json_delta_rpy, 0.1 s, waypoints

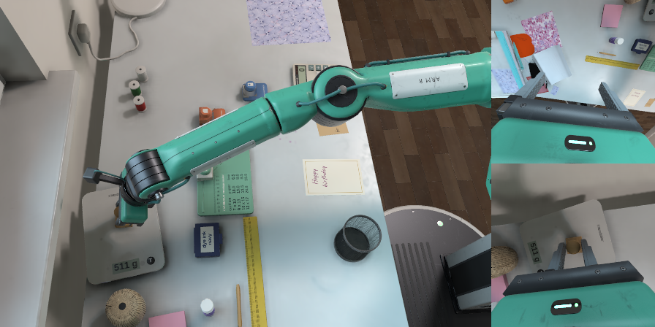R 915 -109 811, 45 2 -89, 5 -100 0, 32. L 637 274 1059, 0 0 -100, 0 -100 0, 110. Camera 687 216 1694, -5 -44 -90, -100 6 3

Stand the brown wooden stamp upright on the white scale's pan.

{"right": {"position": {"x": -1.3, "y": -0.5, "z": -2.9}, "rotation": {"roll": 0.1, "pitch": 0.3, "yaw": 0.4}, "grip": 0.44}, "left": {"position": {"x": 0.2, "y": -0.6, "z": 0.0}, "rotation": {"roll": 0.1, "pitch": 0.0, "yaw": 0.0}}}
